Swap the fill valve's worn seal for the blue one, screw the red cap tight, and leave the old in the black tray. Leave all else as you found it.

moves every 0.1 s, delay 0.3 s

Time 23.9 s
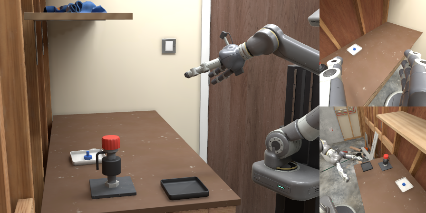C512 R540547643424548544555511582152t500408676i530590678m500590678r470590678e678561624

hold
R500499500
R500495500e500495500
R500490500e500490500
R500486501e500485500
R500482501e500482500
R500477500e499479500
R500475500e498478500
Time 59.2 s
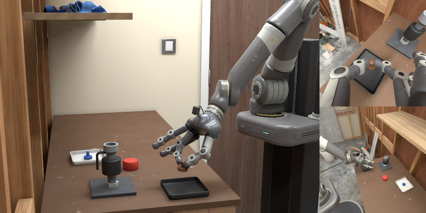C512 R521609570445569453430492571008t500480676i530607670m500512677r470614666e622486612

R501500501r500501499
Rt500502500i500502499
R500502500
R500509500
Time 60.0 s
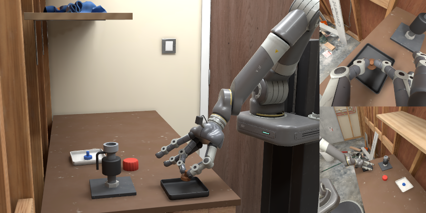C512 R522617570446570453430493571009t500480676i530607670m500512676r470611669e623492604

R500510500m500497499r500503498
R500506500t500501500m500499500r500501499
Rt500499500m500501500r500501500
R500500501t500497500m500502500
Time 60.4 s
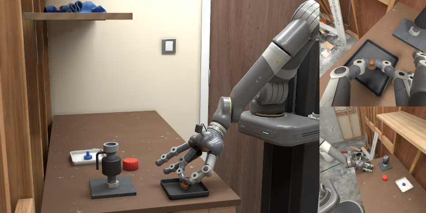C512 R522622570446570453430493571009t500480676i530607670m500512677r470611668e623498598

Rt500496500m500503500r500499501
Rt500495500m500504500r500499501
Rt500497500i500505497m500505500r500504497
Rt500499500i500511492m500505501r500508494
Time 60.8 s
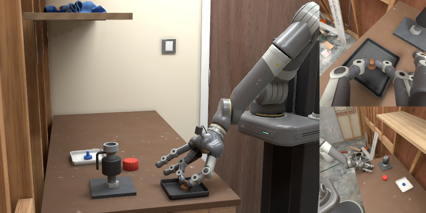C512 R522623570446570453430493571013t500478676i530607670m500514677r470611668e623499597

Ri500513490m500504501r500506495
Ri500512491m500503501r500506495
Ri500508494r500507494
Rr500508493
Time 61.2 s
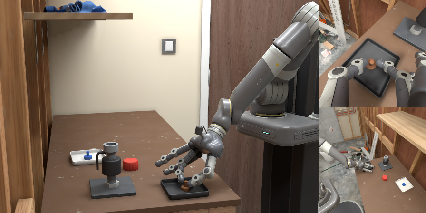C512 R522623570446570453430493571021t500475676i530616664m500520678r470616665e623499597

Ri500502498
R500497500t500499499i500501499m500502500
R500485500
R497473503t500499500m500502500
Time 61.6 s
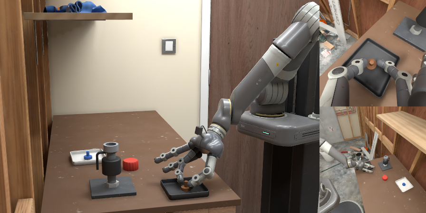C512 R522623570446570453430493571022t500475676i530624658m500521678r470623658e623499597

R484473514500502500500
R470481526500505500500
R462491531500506501500
R460497533499506501500e468501497
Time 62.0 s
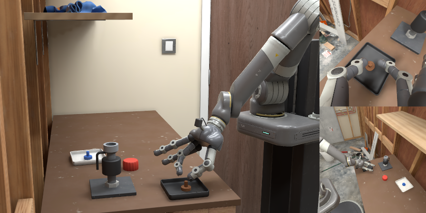C512 R519614573445570454431493572025t500475676i530625657m500523678r470624657e621490606

R460500534499506501500e464503496
R459500535500506500500
R460500534500506500500
R460499534500507501500
